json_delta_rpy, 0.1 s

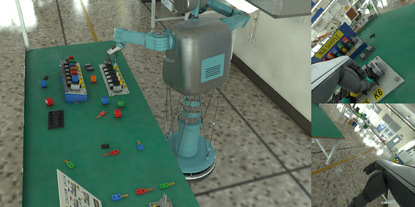R 442 -320 1076, 0 0 -100, 100 0 0, 96, tips 15 -11 123, 21 104 124, 4 105 125. L 585 310 849, -1 1 -100, -22 -97 -1, 8, tips 15 -36 124, 21 -58 125, 4 -59 125. Base. Camera -1322 1196 1993, 67 -45 -59, -54 -84 3

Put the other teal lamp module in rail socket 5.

{"left": {"position": {"x": 0.4, "y": 0.3, "z": -2.3}, "grip": 0.00}}
